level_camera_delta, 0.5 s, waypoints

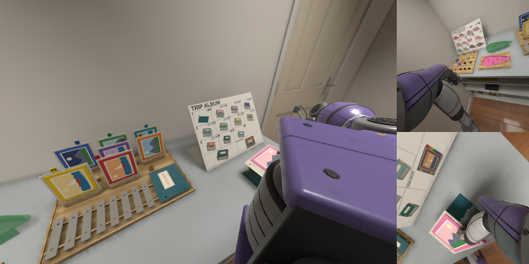R 332 357 442, -83 27 -48, 16 95 26, 0, tips 16 38 124, 20 54 125, 4 52 125, -12 51 121. L -330 102 -356, 0 100 0, 91 0 -42, 96, tips 15 12 123, 21 -106 124, 4 -106 125, -13 -107 122. Base. Head -65 30. Camera 464, 0 50 87, 100 0 0

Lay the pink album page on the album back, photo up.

R503508505501500500501t500515494i500490496m501496498r499499500 B500500500
